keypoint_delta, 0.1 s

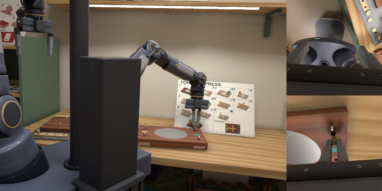R 280 359 1290, -2 97 -26, 100 0 -6, 10. L -403 32 1007, 0 100 0, 64 0 77, 110. Base. Camera 436, 1 17 98, 100 -4 0

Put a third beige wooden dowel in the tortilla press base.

R500501500511500500491500501 L500500500
